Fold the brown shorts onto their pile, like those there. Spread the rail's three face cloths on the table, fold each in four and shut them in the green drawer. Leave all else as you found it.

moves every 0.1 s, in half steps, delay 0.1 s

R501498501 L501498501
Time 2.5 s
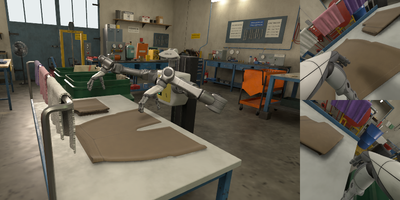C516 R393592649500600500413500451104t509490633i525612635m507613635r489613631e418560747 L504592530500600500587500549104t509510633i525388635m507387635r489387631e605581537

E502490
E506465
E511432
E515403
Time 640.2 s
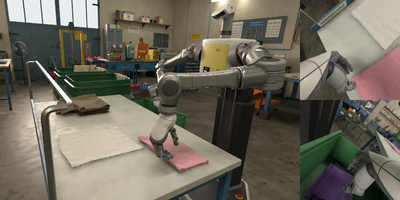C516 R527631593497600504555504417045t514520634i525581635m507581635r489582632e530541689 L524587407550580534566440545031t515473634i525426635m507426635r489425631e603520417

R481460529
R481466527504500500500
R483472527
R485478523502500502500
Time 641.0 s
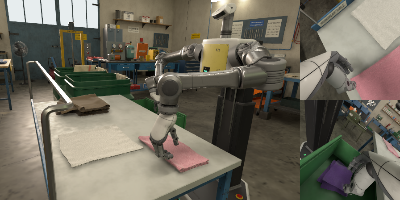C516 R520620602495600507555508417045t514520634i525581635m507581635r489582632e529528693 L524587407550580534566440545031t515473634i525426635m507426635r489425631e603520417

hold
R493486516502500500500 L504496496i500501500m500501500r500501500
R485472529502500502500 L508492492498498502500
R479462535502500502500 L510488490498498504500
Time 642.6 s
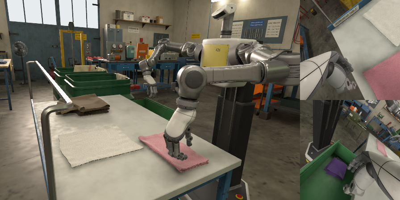C516 R505590615492599511555513418048t513519634i525583635m507583635r489583631e532499697 L533580394541586530569449551030t515473634i525427635m507426635r489426631e616514414

R458440448496500498500t500498500i500502500m500501500r500502500 L527488471496498506500
R454446440496500498500t499496500i500505500m500504500r500505500 L527490471496498504500
R456456438496500496500t500499500i500501500m500501500r500501500 L527492471496498504500
R464470439t499496500i500504500m500504500r500504500 L529492469496496506500
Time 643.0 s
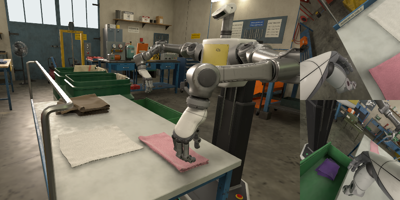C516 R496578604494599509555511417054t513516634i525587635m507586635r489587632e525502692 L538579387538588528570453554030t515473634i525427635m507426635r489426631e622513413

R472484439496500498500t500499500i500501500m500501500r500501500 L531492469
R482494437t499496500i500504500m500504500r500504500 L531494471498498504500
R487498433t500499500i500501500m500501500r500501500 L529494471496498506500
R493500426498500500500t499496500i500504500m500504500r500504500e452536444 L529494473496498506500
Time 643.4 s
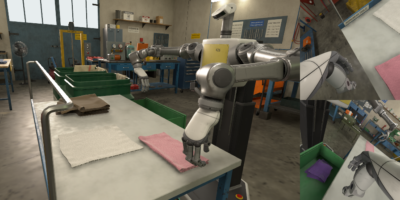C516 R490575589496600507556508417061t512512634i525590635m507590635r489591632e513513682 L545577380533591526571458556030t515473634i525427635m507426635r489426631e629510412

R497500420t500499500i500501500m500501500r500501500 L529496473496498504500
R503500414t499496500i500504500m500504500r500504500 L527498475496498504500
R508500408496502500500t500499500i500501500m500501500r500501500 L527498477498498504500e516490501
R512502404t499496500i500504500m500504500r500504500 L525498479498498504500
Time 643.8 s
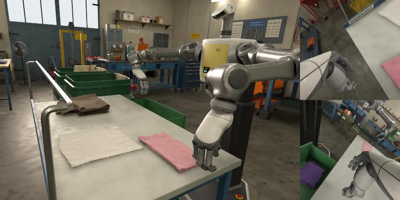C516 R490576570497600506555507417067t512509634i525593635m507593635r489594632e504520669 L550577374530592524571461558030t515473634i525427635m507426635r489426631e634508412

R516502401t499493500i500506500m500507500r500506500 L523496481496498504500
R520502399t499492500i500508500m500508500r500508500 L523500483496498504500
R520500397m500506500 L521498485498498504500
R522502397496500500500 L517498487498498504500
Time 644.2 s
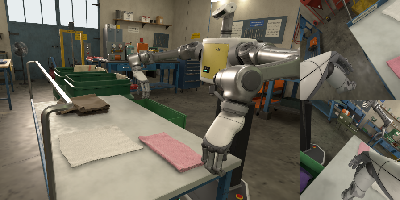C516 R493576552498600506555506417080t511503634i525599635m507599635r489600632e498525655 L554578370528593523571464560030t515473634i525427635m507426635r489426631e637507412

R526504397 L514498489
R526504399496500500500
R526502403
R528502405496500500500
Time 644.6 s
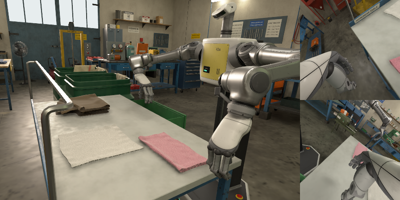C516 R498577527498600505555505417083t510501634i525601635m507601635r489602632e492532631 L556578368526594522571465561030t515473634i525427635m507426635r489426631e639506412

R528502409e491510414
R527504413496502500500
R527504417496502500500
R527504417
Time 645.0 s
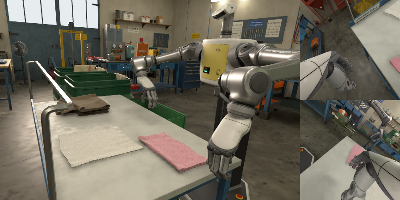C516 R503578510499600504555504416083t510501634i525601635m507601635r489602632e491533617 L556578368527594522571465561030t515473634i525427635m507426635r489426631e639507412

R529506417494500500500
R529506417
R529508419496502500500
R529508421496502500500
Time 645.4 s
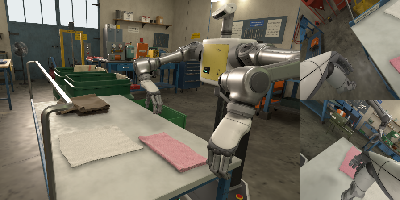C516 R510580490500600502554502416083t510501634i525601635m507601635r489602632e494536596 L556578368527594522571465561030t515473634i525427635m507426635r489426631e639507412

R529510425
R529510427494500500500
R529512429
R529512433496502500500
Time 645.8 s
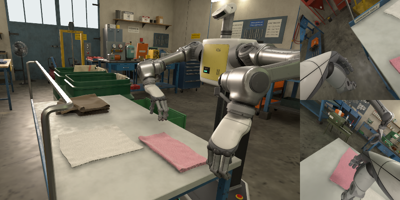C516 R516582473501600500554500416083t510501634i525601635m507601635r489602632e499537581 L556578368527594522571465561030t515473634i525427635m507426635r489426631e639507412

R527512437
R526512441
R526514445496500500500
R526516447
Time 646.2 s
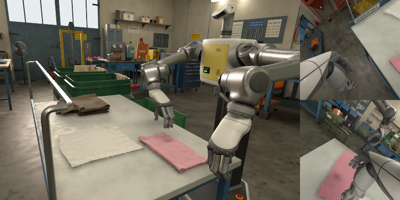C516 R521585461501600500554500416083t510501634i525601635m507601635r489602632e504537571 L556578368527594522571465561030t515473634i525427635m507426635r489426631e639507412

R524518447498502500500e538496443
R524522447e542494442
R524526449e546498442
R524532457e542496450
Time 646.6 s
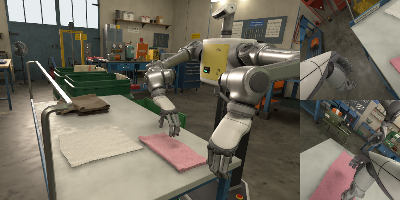C516 R526590450502600500553499415083t510501634i525601635m507601635r489602632e511537559 L556578368527594522571465561030t515473634i525427635m507426635r489426631e639507412

R517532469e532488459
R509534482e523488471
R504536494e517492481
R502538502498502500500e511494486
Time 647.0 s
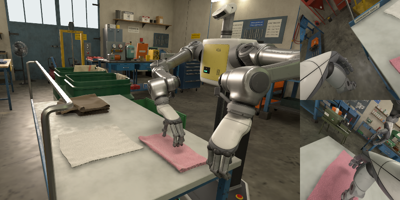C516 R530598443501600499553499415083t510501634i525601635m507601635r489602632e518534550 L556578368527594522571465561030t515473634i525427635m507426635r489426631e639507412

R500536504e510496488
R500522504
hold
hold
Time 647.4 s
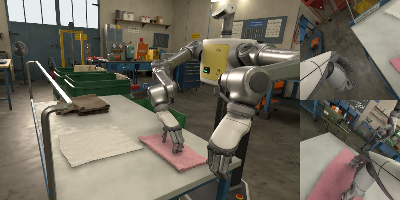C516 R529604443502600499553498415083t510501634i525601635m507601635r489602632e519534549 L556578368527594522571465561030t515473634i525427635m507426635r489426631e639507412

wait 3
R500496504
R500496506 L502496504
hold
hold
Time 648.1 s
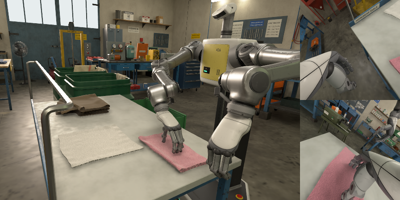C516 R529603443501600499553498415083t510501634i525601635m507601635r489602632e518534550 L556578368527594522571465561030t515473634i525427635m507426635r489426631e640507412

L500498504
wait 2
R502500504
R502504504
R502504504
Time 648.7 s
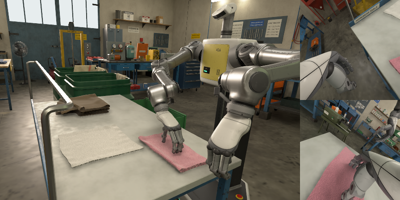C516 R529604443502600499553498415083t510501634i525601635m507601635r489602632e519534550 L556578368527594522571465561030t515473634i525427635m507426635r489426631e639507412

R502504502
R502504502
R504504504
R502504504
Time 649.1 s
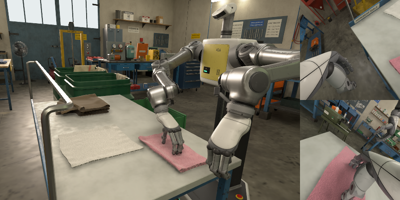C516 R529605443501600499553498415084t510501634i525601635m507601635r489602632e519535549 L556578368527594522571465561030t515473634i525427635m507426635r489426631e639507412

hold
R502502504
Rt500503500i500498500m500498500r500497500
Rt500505500i500497500r500494500
R502504504t500512501i499493501m500496501r500494500
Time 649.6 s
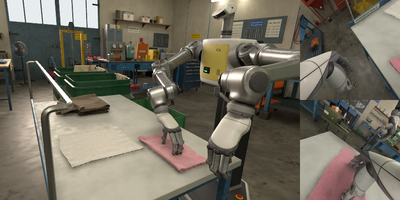C516 R529606443501600499553498415083t510501634i525600635m507601635r489600632e519535549 L556578368527594522571465561030t515473634i525427635m507426635r489426631e639507412

Rt501517500i499490500m500494500r500495500
Rt501517500i499490500m500494500r500496500
Rt500514499i500492500m500494500r500496500
Rt500512499i500491500m500492500r500494500
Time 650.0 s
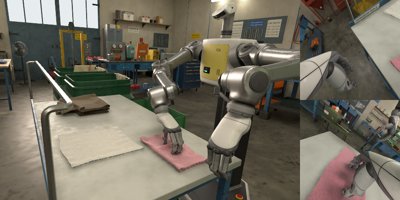C516 R529606443501600499553498415062t513515634i524591635m507595635r489594632e520535549 L556578368526594522571465561030t515473634i525427635m507426635r489426631e639507412

R502502504t500507499m500492500r500492500
Rt499503500i500495500m500495500
R502504504t499496500i500501500m500499500r500499500
Rt498492500i501504500m500502500r500504500
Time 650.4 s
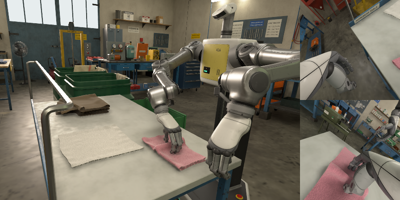C516 R529606443501600499553498415049t514521634i524585636m507588635r489586632e520535549 L556578368527594522571465561030t515473634i525427635m507426635r489426631e639507412

Rt498490500i501505500m500503500r500505500
Rt498490501i501505500
Rt499492500i500504500m500503501
Rt499494500i500504500
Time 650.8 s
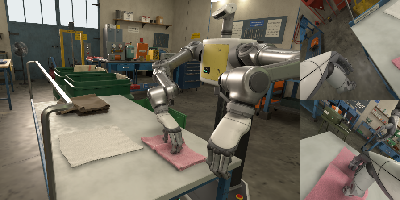C516 R529606443501600499553498415061t512513634i525589635m507590635r489591632e520535549 L556578368527594522571465561030t515473634i525427635m507426635r489426631e639507412

Rt499495500
Rt500501500i500501500r500497500
Rt501509500i500496500m500498500r500494500
Rt501515499i500492500m500496500r500495500
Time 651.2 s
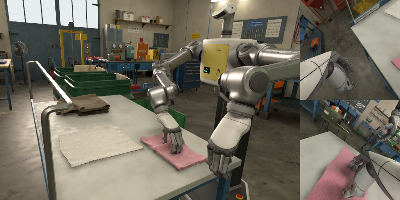C516 R529606443501600499553498415064t512510634i525591635m507591635r489588632e520535549 L556578368527594522571465561030t515473634i525427635m507426635r489426631e639507412

Rt501519498i499490499m500495499
Rt501516498i499490499m500494499r500497500
Rt500512498i499491499m500493499r500495500
Rt500509499i500492499m500493500r500494500
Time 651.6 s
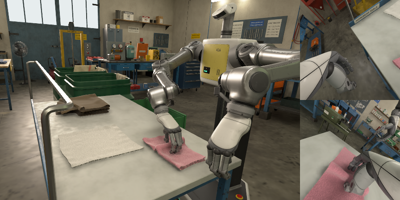C516 R529606443501600499553498415038t515529632i524581635m507584634r489583632e520535549 L556578368527594522571465561030t515473634i525427635m507426635r489426631e639507412

Rt499504500i500494500r500494500
Rt499505500i500494500m500495501r500494500
R502504506t499501500i500496500r500495500
Rt499505499i500494499m500495500r500495500
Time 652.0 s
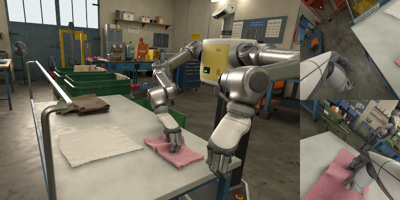C516 R529606443502600498553498415028t516533632i524576635m507579635r489577632e520535549 L556578368527594522571465561030t515473634i525427635m507426635r489426631e639507412

Rt499503500r500496500
R500504504t500507498i500494499m500496499r500497500
Rt500508498i500494499m500496499r500497500
Rt500508498i500494499m500496500
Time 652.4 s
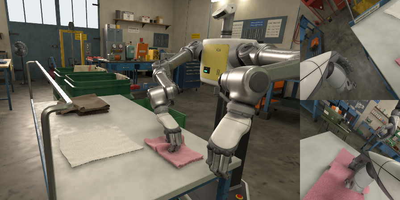C516 R529606443502600499553498415021t516536632i525572634m507574634r489572632e520536549 L556578368527594522571465561030t515473634i525427635m507426635r489426631e639507412

Rt500507498
R502504506t500506499i499495499m499496500r500498500
Rt500506499r500498500
Rt499506499
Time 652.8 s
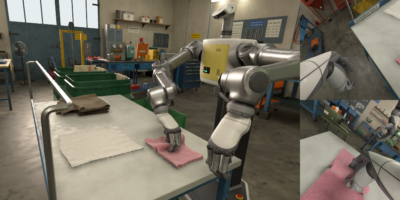C516 R529606443501600498553498415015t517539632i524568634m506572634r489569632e520536549 L556578368527594522571465561030t515473634i525427635m507426635r489426631e639507412

Rt500506499i500496500m500496500r500498500
R502506504t500507499r500498500
Rt500507498i500495499m500496499r500498500
R502504504t500508498i500495499m500495499r500497500
Rt500508498i500494499
Rt500508498
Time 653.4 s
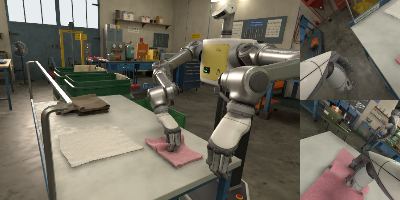C516 R529606443501600499553498415011t517539632i525566634m506568634r489566632e520536549 L556578368527594522571465561030t515473634i525427635m507426635r489426631e639507412

Rt500509498r500498500
Rt500509497i499494498m500497499
Rt500510497m500496499r500498500
Rt500510497
Rt500510497
Rt500510497r500498499
Rt500510497
Rt500510497
Rt500510497i499494499
Rt500510497
Rt500510497
Rt500510497i500493498m500497500
R502496504t500511497
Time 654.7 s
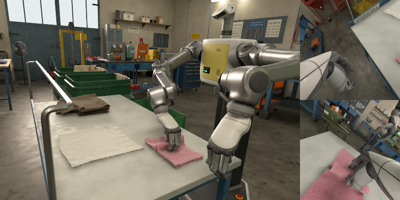C516 R529606443501600499553498415010t517540633i524565635m506566634r489563631e520535549 L556578368527594522571465561030t515473634i525427635m507426635r489426631e639507412

R502490504t500511497r500499500e500488494
R504484504t501511497i499493498m500496499r500498500e496478492
R504476504500500502500t501511497m500496499e494472492
R502470504t501511496i499492498m500496499r500498500e494468492
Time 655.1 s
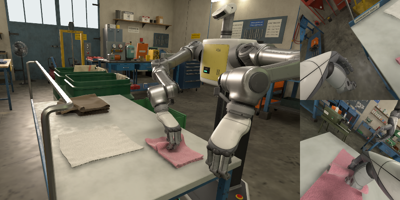C516 R529604443501600499553498415008t517541633i525564635m507565635r489562631e518533549 L556578368527594523571465561030t515473634i525427635m507426635r489426631e639507412

R502466504t501511496m500496499r500498500e496472490
R502464504502498500500t501512496e500476492
R502462504t501512496m500496499e500478492
R502462504t501512496
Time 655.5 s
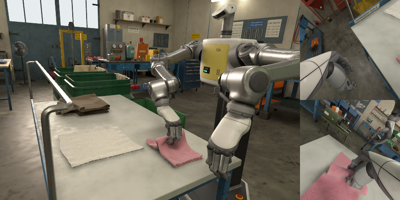C516 R529596443500600500553500415007t517541633i525564635m507565635r489561632e516525549 L556578368527594522571465561030t515473634i525427635m507426635r489426631e639507412

R502460504t501512495i498492497m500495498r500498500
R502460506t501513496 L502496504
R500460506502500502500t501513495
R500460508t501513496
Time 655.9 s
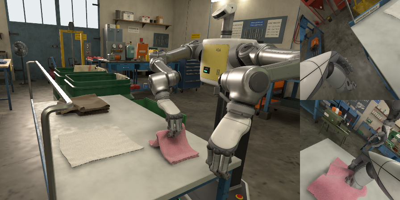C516 R529588444500600500553500415007t517541633i524564635m507564635r489559632e513520550 L556578368527594522571465561030t515473634i525427635m507426635r489426631e639507412

R500462508t501513496
R500462510500498500500t501513496
R500462512502498500500t501513496
R499464514t501513495
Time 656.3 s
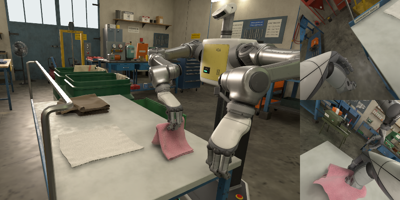C516 R529581445499600501554501416007t517541634i524564635m507564635r489559632e511516551 L556578368527594523571465561030t515473634i525427635m507426635r489426631e639507412

R499468516t501513495i499491497
R497470518t501513495e492480504
R495472520502500502500t501513496
R497476524t501513496
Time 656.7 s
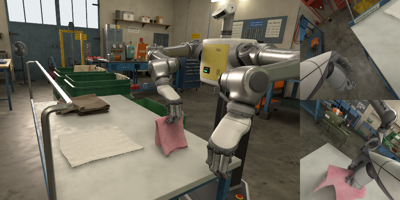C516 R528575448499600502554502416007t517541633i524564635m507564635r489559632e508511554 L556577368527594522571465561030t515473634i525427635m507426635r489426631e639506412

R495478526t501513496
R493480528500498500500t501513495
R493482532502498500500t501513495
R495486534t501513495
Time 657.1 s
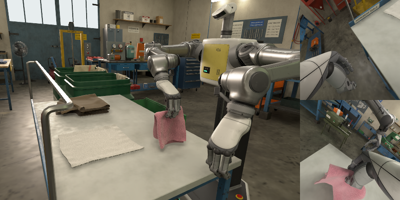C516 R527571453498600502555503416007t517541633i524564635m507564635r489559632e504508559 L556578368527594523571465561030t515473634i525427635m507426635r489426631e639506412

R493486534t501513495
R491490536t501513495
R490492538t501513495
R490494538502498500500t501513496e485488525
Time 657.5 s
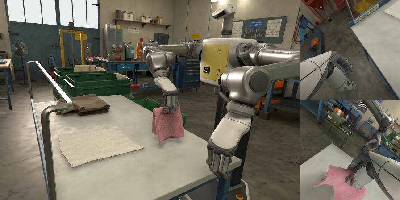C516 R525569459498600503555503416007t517541633i524564635m507564635r489559632e501507564 L556578368527594523571465561030t515473634i525427635m507426635r489426631e639506412

R490496538t501513496e487492522
R490496538t501513496
R491498538502500502500t501513495
R492500538t501513495
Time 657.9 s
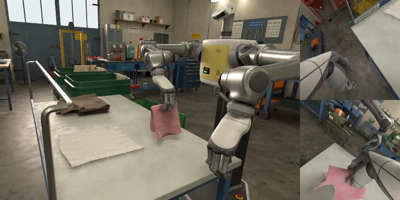C516 R522569467497600504555505417007t517541634i524564635m507564635r489559632e496505572 L556578368527594522571465561030t515473634i525427635m507426635r489426631e640507412

R493500534t501513495
R493500532t501513495
R493502528t501513496
R495500522t501513496
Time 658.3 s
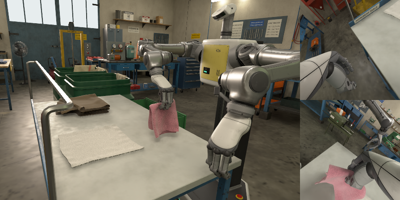C516 R520569474497600504555505417007t517541633i524564635m507564635r489559632e494505578 L556578368527594522571465561030t515473634i525427635m507426635r489426631e640507412

R500500512t501513496
R502498506502500500500t501513495
Rt501513495
Rt501513495
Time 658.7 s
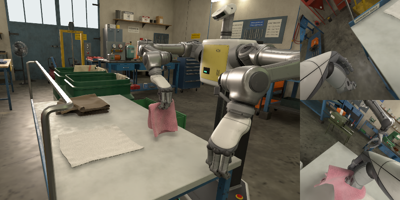C516 R520570475497600505555506417007t517541634i524564635m507564635r489559632e493505578 L556578368527594522571465561030t515473634i525427635m507426635r489426631e640507412

Rt501513495
Rt501513495
Rt501513496
Rt501513496
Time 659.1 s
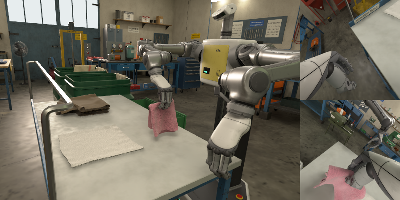C516 R520570475497600505555506417007t517541633i524564635m507564635r489559632e493505578 L556578368527594522571465561030t515473634i525427635m507426635r489426631e640507412

Rt501513496
Rt501513495
Rt501513495
Rt501513495
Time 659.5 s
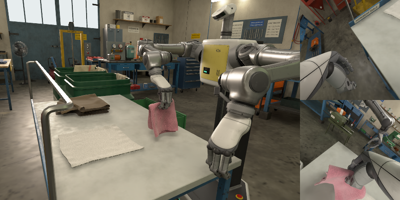C516 R520570475497600505555506417007t517541634i524564635m507564635r489559632e493505578 L556578368527594522571465561030t515473634i525427635m507426635r489426631e640507412

Rt501513495
Rt501513496
Rt501513496
Rt501513496
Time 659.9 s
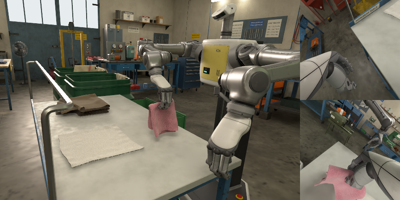C516 R520570475497600505555506417007t517541634i524564635m507564635r489559632e493505578 L556578368527594522571465561030t515473634i525427635m507426635r489426631e640507412

Rt501513495
Rt501513495
Rt501513495
Rt501513495
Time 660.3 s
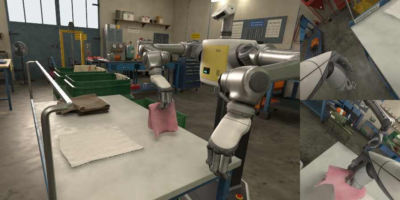C516 R520570475497600505555506417007t517541633i524564635m507564635r489559632e493505578 L556578368527594522571465561030t515473634i525427635m507426635r489426631e640507412

Rt501513496
Rt501513496
Rt501513496
Rt501513495
Rt501513495
Rt501513495
Rt501513495
Rt501513495
R495498514t501513496
R489496528t501513496
R485496537t501513496
